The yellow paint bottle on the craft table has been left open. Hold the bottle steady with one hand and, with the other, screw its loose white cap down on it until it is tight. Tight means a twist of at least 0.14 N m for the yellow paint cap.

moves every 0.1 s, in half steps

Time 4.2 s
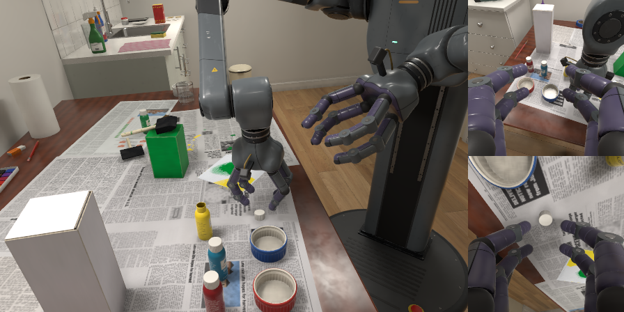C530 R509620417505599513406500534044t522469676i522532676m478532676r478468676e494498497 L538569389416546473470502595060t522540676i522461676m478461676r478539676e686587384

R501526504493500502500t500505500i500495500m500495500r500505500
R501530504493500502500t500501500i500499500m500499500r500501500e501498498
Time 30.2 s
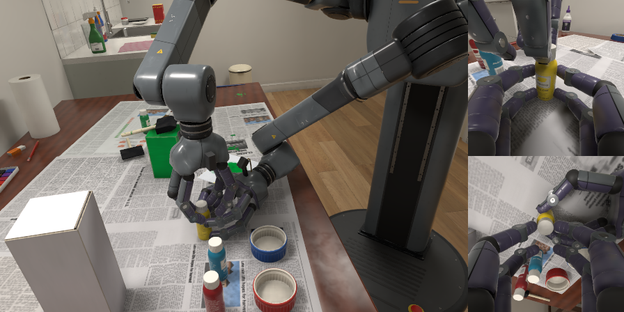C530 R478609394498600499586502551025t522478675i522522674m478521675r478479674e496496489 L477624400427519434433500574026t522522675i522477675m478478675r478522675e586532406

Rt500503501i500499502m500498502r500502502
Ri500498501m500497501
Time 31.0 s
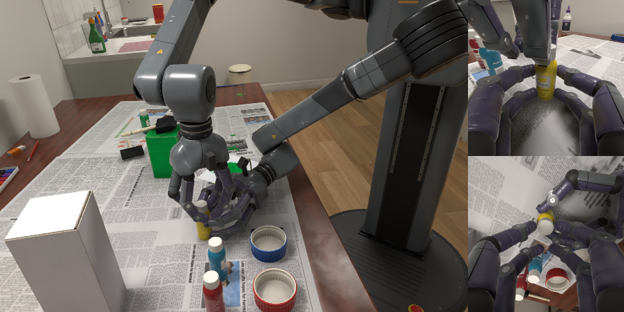C530 R478609394498600499586502551028t522477676i522524676m478512676r478488676e496496489 L477624400427519434433500574026t522522675i522477675m478478675r478522675e586532406

Rm500495500r500506500
Rt500502499i500499499m500499499r500502499
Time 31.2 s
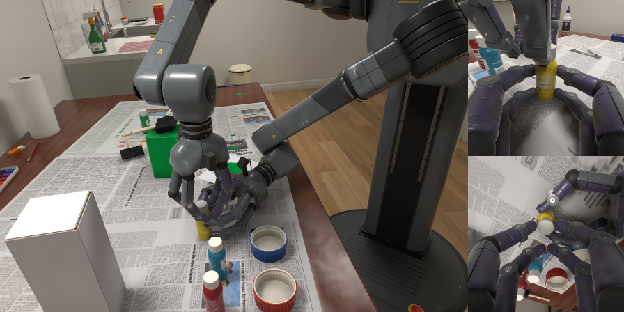C530 R478609394498600499586502551028t522477676i522524676m478509676r478491676e496496489 L477624400427519434433500574026t522522675i522477675m478478675r478522675e586532406

Rt500511497i500486496m500488494r500512494
Rt500505500i500496500m500496500r500503500
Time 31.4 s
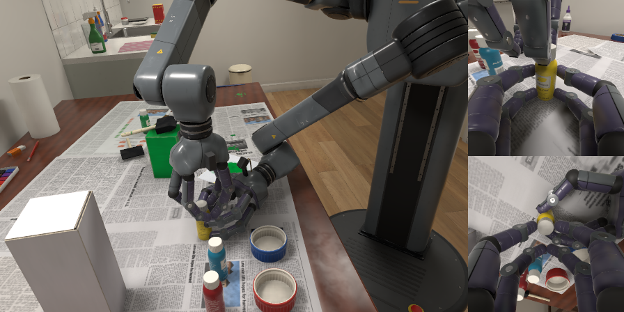C530 R478609394498600499586502551026t522478676i522523675m478509676r478492676e496496489 L477624400427519434433500574026t522522675i522477675m478478675r478522675e586532406

Rt500501500i500500501m500499500r500501500
Rt500508497i500488496m500488494r500513494
Rt500517492i500476489m500476486r500525486
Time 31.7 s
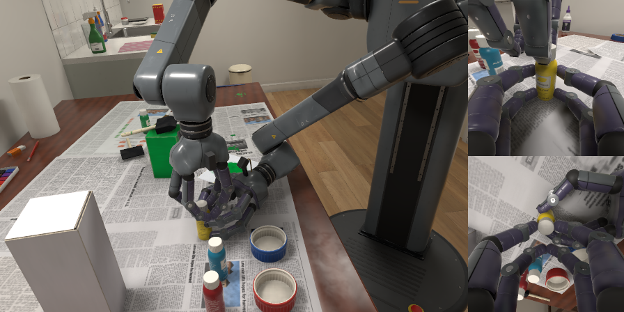C530 R478609394498600499586502551022t522480676i522521676m478508676r478493676e496496489 L477624400427519434433500574026t522522675i522477675m478478675r478522675e586532406

Rt500521490i500470486m500471483r500530482
R500500500500504500500
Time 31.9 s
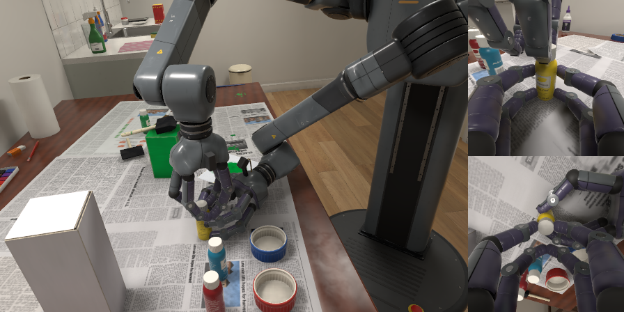C530 R478609394498600499586502551019t522481675i522520675m478507675r478494675e496496489 L477624400427519434433500574026t522522675i522477675m478478675r478522675e586532406

R499500498500514500500t500521491m500471484r500530483
R495502496500528500500
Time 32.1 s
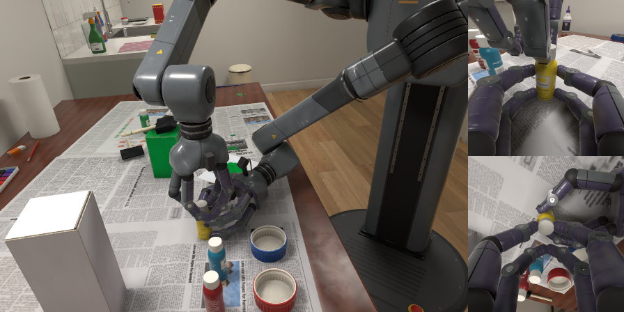C530 R478609394498600499588502547019t522481675i522520675m478507675r478494675e497496488 L477624400427519434433500574026t522522675i522477675m478478675r478522675e586532406

R492502498500542500500
R492502498498550499500
